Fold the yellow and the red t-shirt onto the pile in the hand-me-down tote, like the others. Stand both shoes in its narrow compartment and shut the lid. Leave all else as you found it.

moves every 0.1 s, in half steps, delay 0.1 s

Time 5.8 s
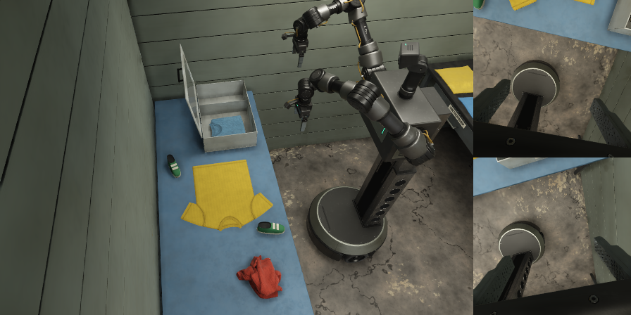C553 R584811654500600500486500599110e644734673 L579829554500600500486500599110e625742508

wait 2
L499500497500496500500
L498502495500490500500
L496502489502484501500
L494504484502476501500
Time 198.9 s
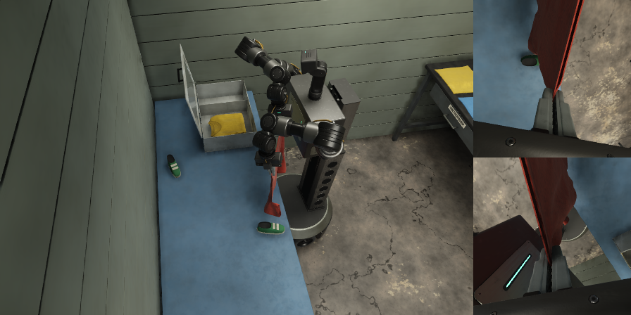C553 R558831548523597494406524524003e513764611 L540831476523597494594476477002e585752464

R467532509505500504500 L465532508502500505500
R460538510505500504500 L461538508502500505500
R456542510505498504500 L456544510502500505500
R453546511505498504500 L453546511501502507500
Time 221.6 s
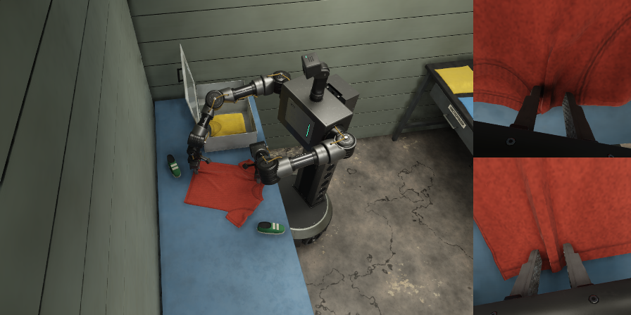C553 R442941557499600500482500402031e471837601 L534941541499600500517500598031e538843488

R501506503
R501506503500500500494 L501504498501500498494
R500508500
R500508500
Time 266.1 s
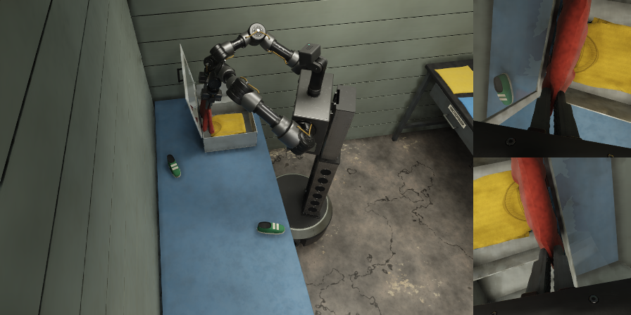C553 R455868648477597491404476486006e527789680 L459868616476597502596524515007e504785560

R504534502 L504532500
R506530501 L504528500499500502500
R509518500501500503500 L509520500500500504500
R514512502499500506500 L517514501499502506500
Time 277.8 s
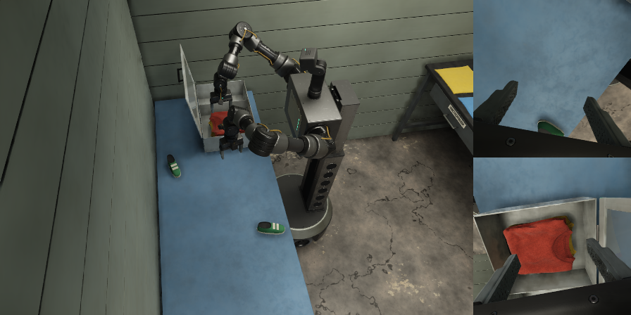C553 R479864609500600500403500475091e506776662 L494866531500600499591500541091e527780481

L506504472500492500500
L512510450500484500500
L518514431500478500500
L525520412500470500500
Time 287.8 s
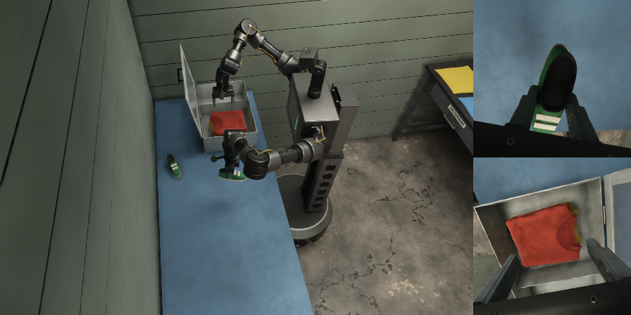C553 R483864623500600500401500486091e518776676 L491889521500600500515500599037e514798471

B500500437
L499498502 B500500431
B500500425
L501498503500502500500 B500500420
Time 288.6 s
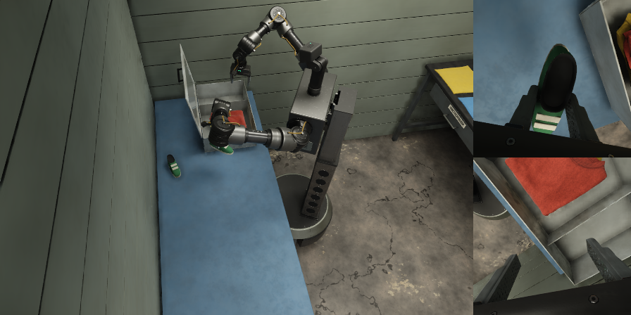C553 R512864672500600500404500528091e566776706 L476889575500600500555500584037e477798522

B500500410
L502498501 B500500412
B500500415
B500500417
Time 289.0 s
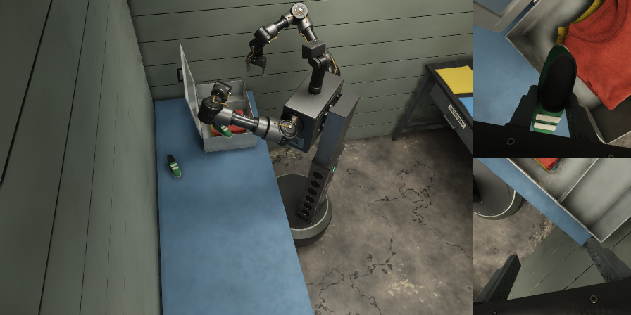C553 R538864693500600500414500551091e599776713 L479889608500600500574500567037e467798557

B500500421
B500500425
B500500430
B500500437
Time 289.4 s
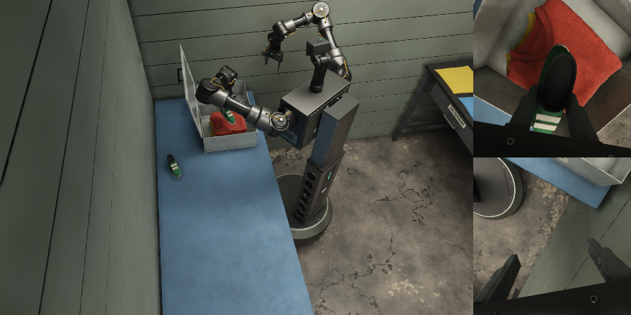C553 R564864706500600500427500569091e627776712 L488889636500600500587500550037e465798588

R499498497 L499500497 B500500442
B500500450
B500500457
R498500499 L499498497 B500500466
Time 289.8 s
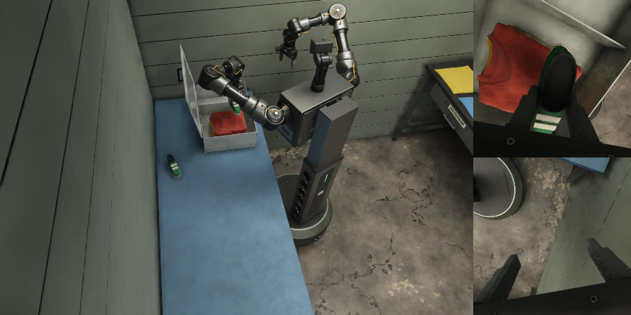C553 R585864712500600500439500579091e646776708 L499889655500600500594500535037e467798609

B500500475
R496500498 B500500483
R496500498 L497500497501498498500 B500500492
hold
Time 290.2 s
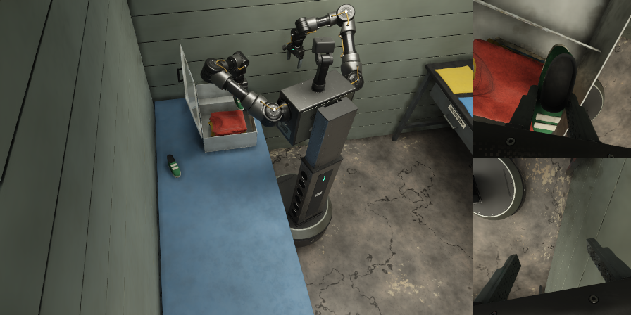C553 R593864713500600500445500583091e653776706 L504889662500600500596500529037e469798616

hold
hold
hold
L502498501
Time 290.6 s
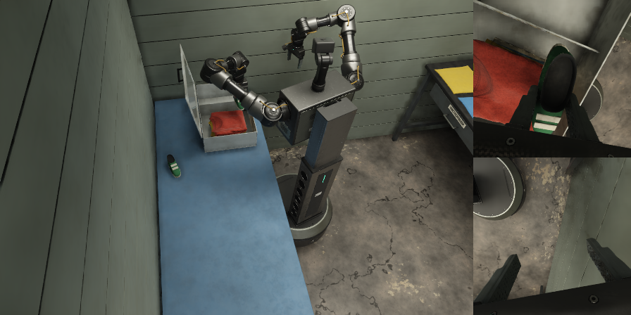C553 R593864713500600500445500583091e653776706 L503889661501600500596499530037e468799616

hold
hold
hold
L493500506500496500500
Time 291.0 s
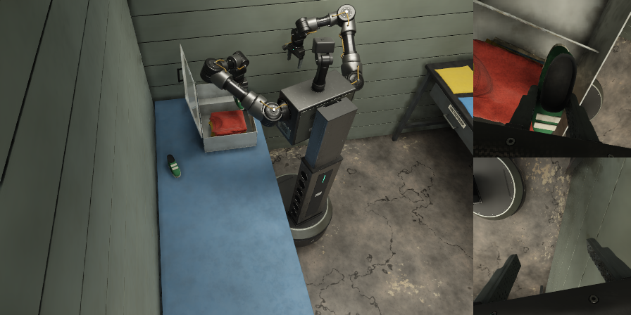C553 R593864713500600500445500583091e653776706 L504889662500600500596499530037e468799616

L484498515500492500500
L469498530500484500500
L457498540500478500500
L447500548500470500500
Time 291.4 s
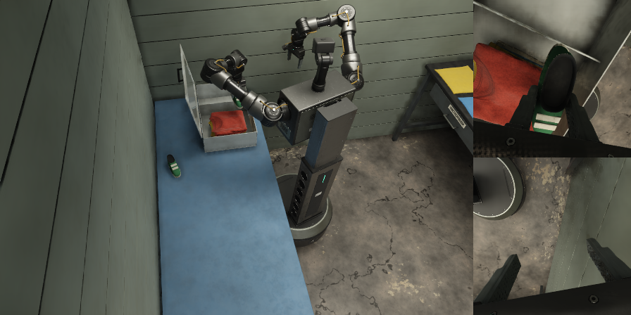C553 R593864713500600500445500583091e653776706 L498889667501600500592499539037e469800617

L443500551500468500500
L443500551501468503500
L445500547501468503500
L448500542499466502500e516504523
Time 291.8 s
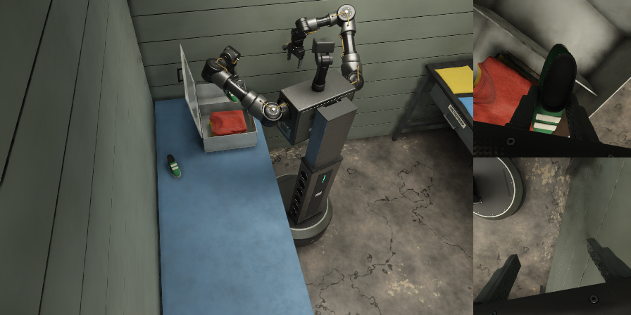C553 R593864713500600500445500583091e653776706 L487889677500600500581500558037e470802620

L449500538500466500500e516504523
L453498535502468501500
L456498528502468501500
L458500525499468502500
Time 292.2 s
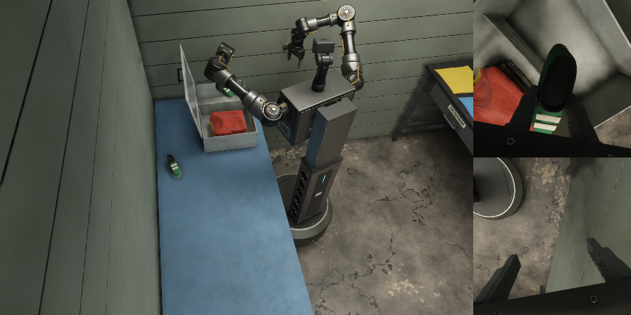C553 R593864713500600500445500583091e653776706 L478889684500600500566500575037e473803624

L458500520499466502500
L460502519500468500500
L461504517502466501500
L462506515500466500500
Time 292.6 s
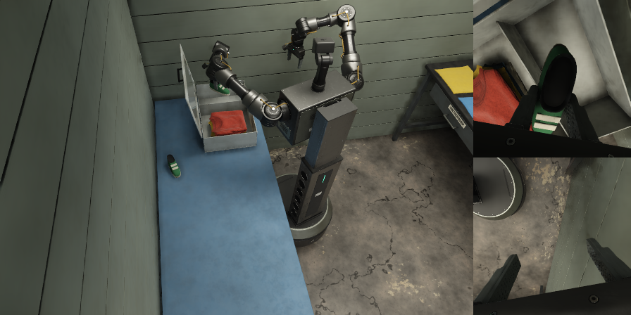C553 R593864713500600500445500583091e653776706 L469889688500600500548500588037e475806628

L465508515500466500500
L467508514500468500500
L468508512501468503500
L472508507499470502500
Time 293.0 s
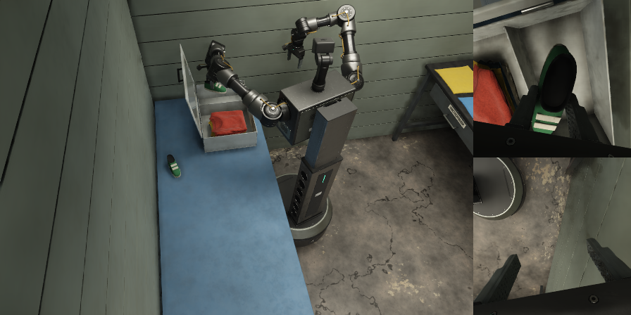C553 R593864713500600500445500583091e653776706 L463891691500600500526500597037e478810632

L477508503500474500500
L482506501500480500500
L489504499500486500500
L496502498
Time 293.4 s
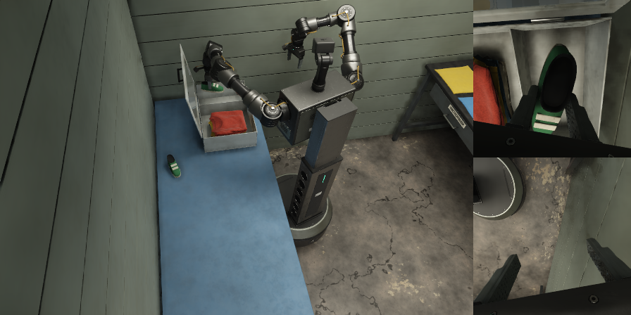C553 R593864713500600500445500583091e653776706 L459893691500600500511500599037e479813634

hold
hold
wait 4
L501498503
hold
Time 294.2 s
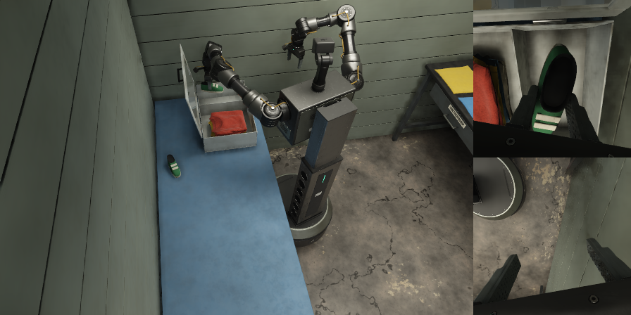C553 R593864713500600500445500583091e653776706 L459892691500600500511500599037e479813634

hold
L501500498
hold
L498504499
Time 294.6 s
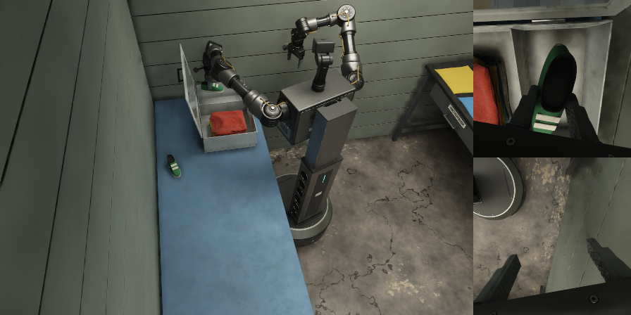C553 R593864713500600500445500583091e653776706 L459893691500600500511500599037e479813634

L494510499
L489524499
L485538500
L485552500502502501500
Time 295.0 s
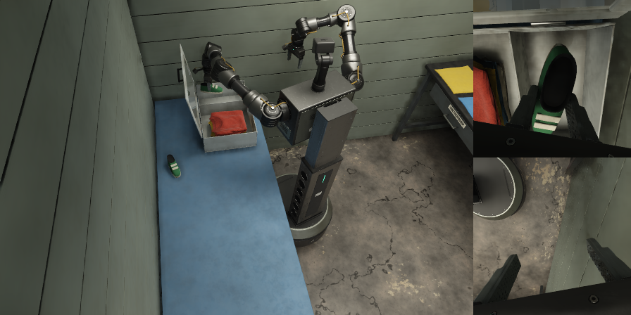C553 R593864713500600500445500583091e653776706 L457897691500600500511500599037e480816636

L489562499
L496566498
L500568500
L502568501
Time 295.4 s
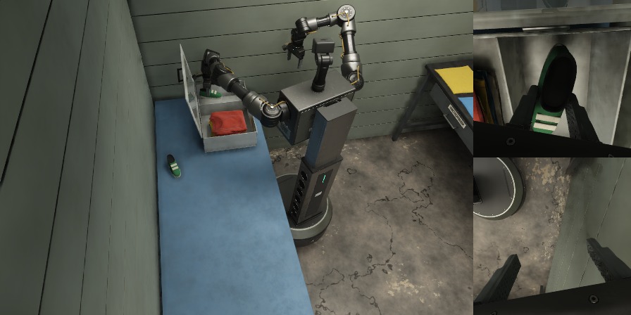C553 R593864713500600500445500583091e653776706 L456910691500600500512500599037e479825636

L500570500
L500568500e517560515
L500564500e521560516
L500552500e520546514
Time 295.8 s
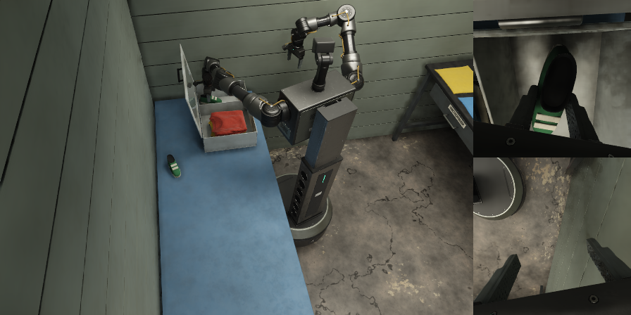C553 R593864713500600500445500583091e653776706 L456923691500600500512499599037e482836638

L500538500e512530508
L500518500e506516505
Le503508503
Le500502500
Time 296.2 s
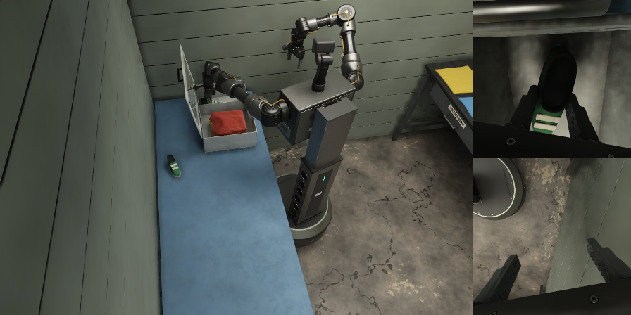C553 R593864713500600500445500583091e653776706 L456929691500600501512499599037e484840639

Le499498502
L500500500
hold
hold
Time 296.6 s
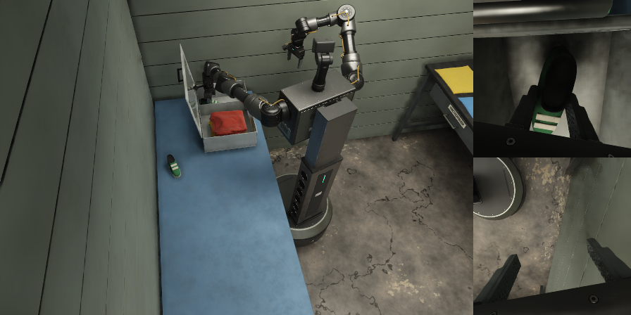C553 R593864713500600500445500583091e653776706 L456929691500600501512499599037e485840640

L502502501498500499500e510502507
L501506503
L501510503
L502510501
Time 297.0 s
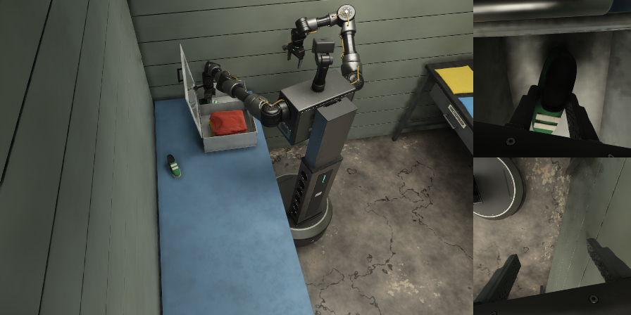C553 R593864713500600500445500583091e653776706 L456930692500600500512500599037e487842641

L500510500
L500508500
L500510500
L500498500
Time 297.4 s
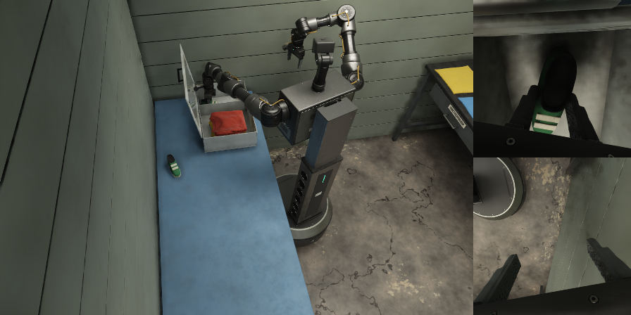C553 R593864713500600501445499583091e653776706 L456931692500600500512500599037e488843642

hold
hold
hold
hold
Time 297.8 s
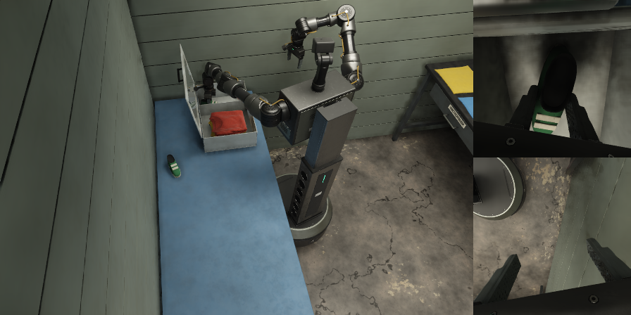C553 R593864713500600500445500583091e653776706 L456931692500600500512500599037e488843642

hold
L500500500
hold
L500500500500500500527
hold
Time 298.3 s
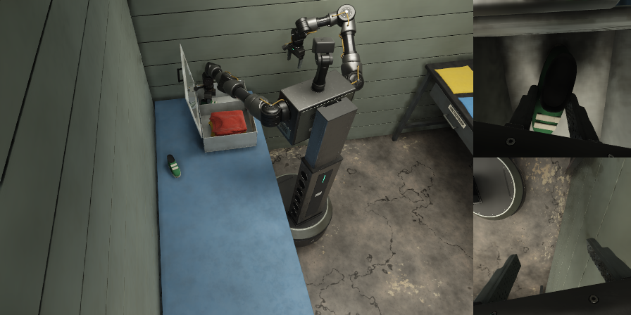C553 R593864713500600500445500583091e653776706 L456931692500600500512500599037e488843642

hold
hold
hold
hold
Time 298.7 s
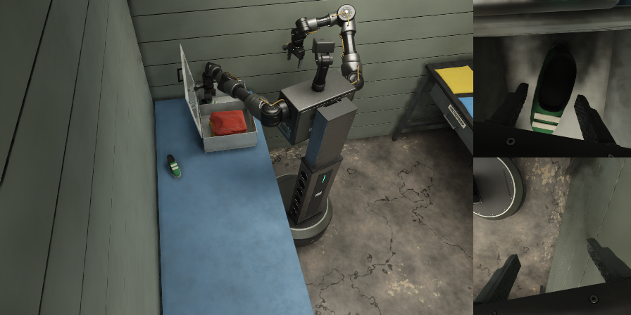C553 R593864713500600500445500583091e653776706 L456931692500600500512500599064e488843642

L500502500
hold
hold
hold
L501490498
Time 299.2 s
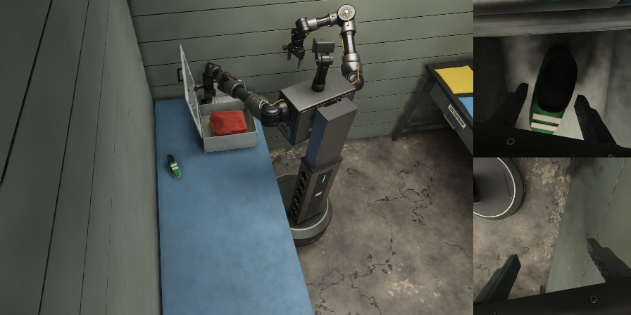C553 R593864713500600500445500583091e653776706 L456931692500600500512500599064e488843642

L501480498
L500464500500502500500
L500450500
L500438500
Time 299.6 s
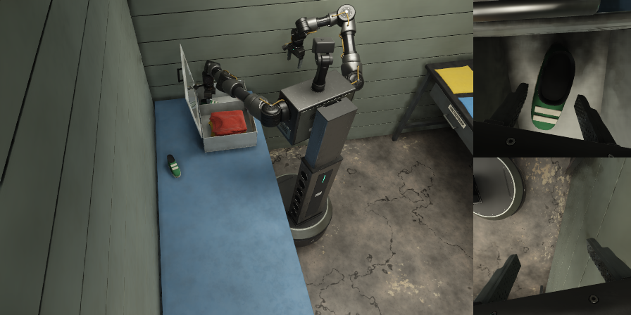C553 R593864713500600500445500583091e653776706 L456925692500600500513500599064e485838640

L500432500499502502500
L501430498500504500500
L503428499500506500500
L506428496500506500500
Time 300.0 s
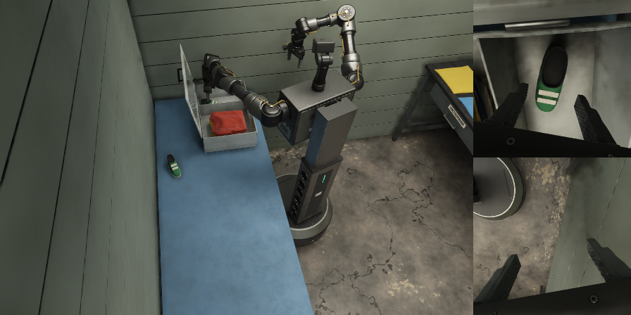C553 R593864713500600500445500583091e653776706 L456912692500600500515500599064e481829638

L511430496500506500500
L513434495500506500500
L511442494500506500500e492454488
L511458496e497462492
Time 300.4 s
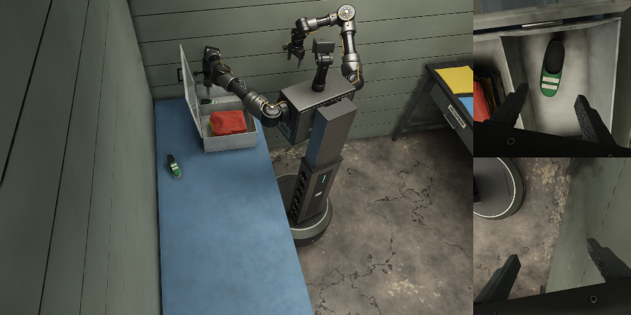C553 R593864713500600500445500583091e653776706 L458899691499600500519500598064e478819635

L508472497498504499500e502470496
L505488498e501488498
hold
hold
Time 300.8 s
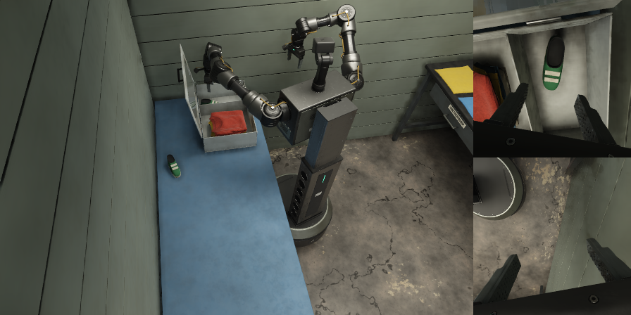C553 R593864713500600500445500583091e653776706 L459895691499600500521501598064e478815634

L498500499
hold
hold
hold
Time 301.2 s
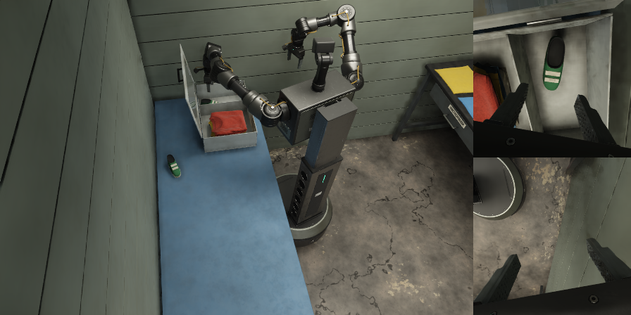C553 R593864713500600500445500583091e653776706 L459895690500600499521501598064e479816634

L504498495502504501500
L510494489502508501500
L518490480500514500500e476474467
L525486470500520500500e472468461
L533484462500528500500e469464453
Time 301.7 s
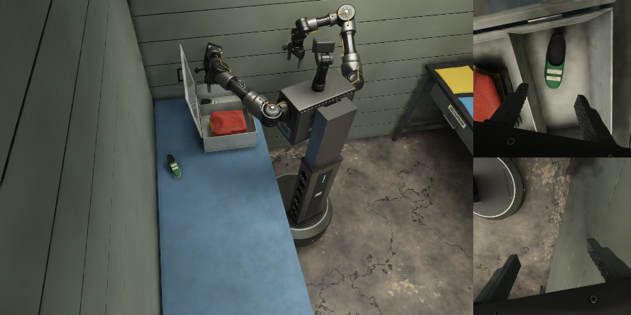C553 R593864713500600500445500583091e653776706 L461894688499600500528500596064e474812629

L535482459501530498500e471464453
L536484460499532497500e476468456
L535484457499532497500
L536488460500532500500
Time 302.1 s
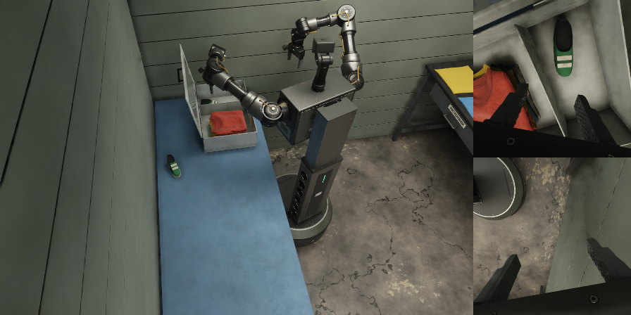C553 R593864713500600500445500583091e653776706 L468891680500600500547500588064e469806620

L535490459500530500500
L536494460500532500500
L536494460501532498503
L534498460499532497500
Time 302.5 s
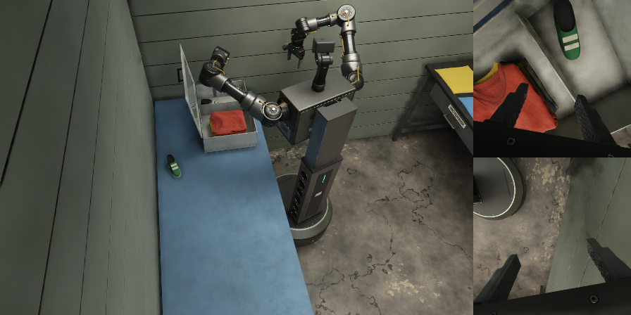C553 R593864713500600500445500583091e653776706 L475889672499600501565500576064e465803613

L534500460498532499505
L534500460498532499500e494486480
L535498461500530500503e497478479
L535498459500530500500e497480479
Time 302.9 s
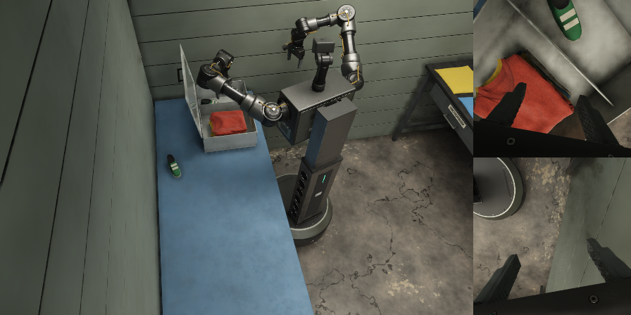C553 R593864713500600500445500583091e653776706 L481889664500600501580500560072e463801608

L534500460500530500500
L534500460498532499500
L533500462498532499505
L533500462498532499500
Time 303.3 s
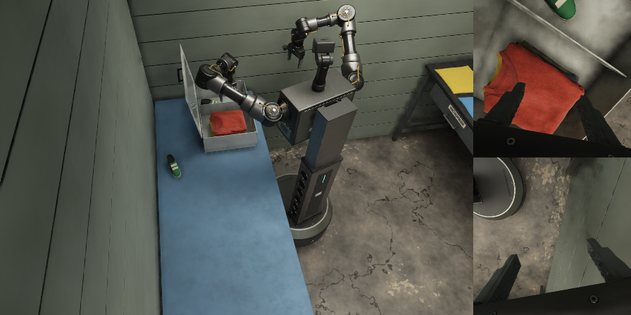C553 R593864713500600500445500583091e653776706 L488889656500600501591500542077e462799604

L533500462500530500500
L532500464500528500500
L528500469501526498500
L520500476499520497500
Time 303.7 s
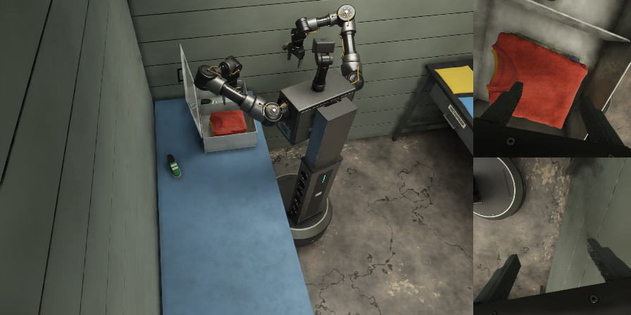C553 R593864713500600500445500583091e653776706 L494889649500600501597500522077e461799602

L514500484498514499503
hold
hold
hold
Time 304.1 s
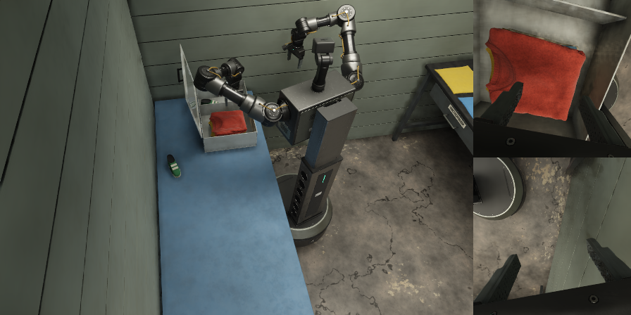C553 R593864713500600500445500583091e653776706 L497889646500600500599500514080e461799602

hold
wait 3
B500500501
B500500509
B500500524
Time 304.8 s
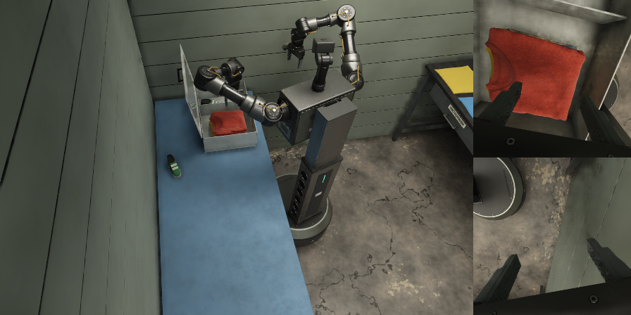C553 R593864713500600500445500583091e652776706 L497889646500600500599500514080e461799601

L499500497 B500500542
R495498497 L495500496 B500500558
B500500567
L497500497 B500500572
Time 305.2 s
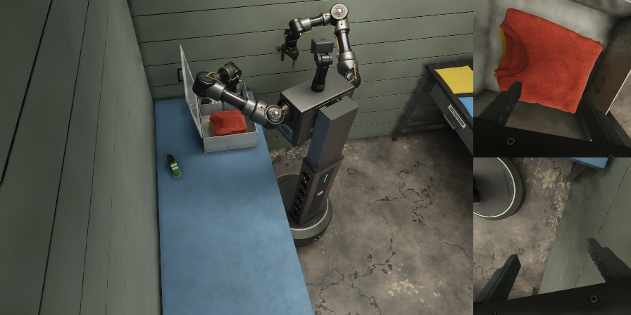C553 R576864710500600500435500576091e633776711 L489889631500600500596500527080e459799578

R499500497 B500500571
B500500564
R502500501 B500500553
B500500537
